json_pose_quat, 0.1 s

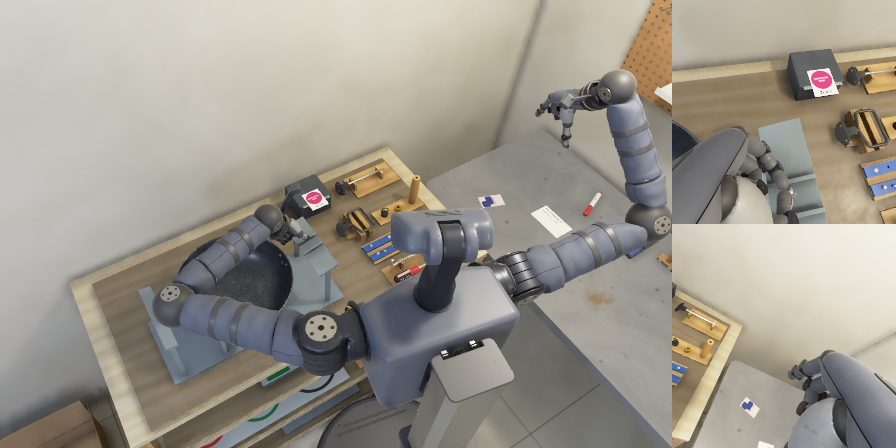R 373 -483 560, 0 0 -100, 100 0 0, 72, tips 15 -12 123, 15 106 124, 6 44 74, -10 40 66, -21 39 59. L 496 126 228, -22 -62 -75, -86 -24 46, 0, tips 17 -36 106, 19 -53 108, 7 -45 64, -10 -43 56, -21 -42 52. Base. Camera -411 393 1478, 58 -23 -78, -35 -94 2
{"right": {"position": [0.373, -0.483, 0.560], "rotation": [0.001, -0.707, -0.707, 0.000], "gripper": 0.072, "thumb": [0.015, -0.012, 0.123], "index": [0.015, 0.106, 0.124], "middle": [0.006, 0.044, 0.074], "ring": [-0.010, 0.040, 0.066], "little": [-0.021, 0.039, 0.059]}, "left": {"position": [0.496, 0.126, 0.228], "rotation": [0.344, 0.783, -0.512, 0.082], "gripper": 0.000, "thumb": [0.017, -0.036, 0.106], "index": [0.019, -0.053, 0.108], "middle": [0.007, -0.045, 0.064], "ring": [-0.010, -0.043, 0.056], "little": [-0.021, -0.042, 0.052]}, "base": [0.000, 0.000, 0.000]}

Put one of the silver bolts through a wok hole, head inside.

{"right": {"position": [0.373, -0.483, 0.561], "rotation": [0.000, -0.707, -0.707, 0.000], "gripper": 0.071, "index": [0.016, 0.106, 0.124], "ring": [-0.010, 0.040, 0.067]}, "left": {"position": [0.487, 0.170, 0.227], "rotation": [0.385, 0.817, -0.406, 0.140], "thumb": [0.018, -0.041, 0.104], "index": [0.020, -0.047, 0.104], "ring": [-0.010, -0.043, 0.057], "little": [-0.021, -0.042, 0.051]}}
